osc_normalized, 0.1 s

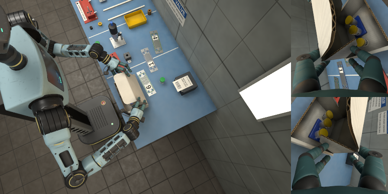R 415 -235 161, 48 64 -60, 60 27 76, 52, tips 18 -33 131, 19 35 131, -19 33 131, -19 -33 131. L 418 -27 162, 47 -65 -61, -59 29 -76, 53, tips 19 33 131, 19 -36 131, -19 -33 131, -19 33 131. Base. Camera 342 -474 1180, 12 25 -96, 90 -43 0

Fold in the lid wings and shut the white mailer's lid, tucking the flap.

[-0.016, -0.014, -0.046, -0.004, -0.006, 0.006, 0.10, 0.000, 0.000, 0.000, 0.000, 0.000, 0.000, 0.000, 0.000, 0.000, 0.000, 0.000, 0.000, -0.014, 0.018, -0.048, -0.011, -0.010, -0.002, 0.33, 0.000, 0.000, 0.000, 0.000, 0.000, 0.000, 0.000, 0.000, 0.000, 0.000, 0.000, 0.000, 0.000, 0.000, 0.000]
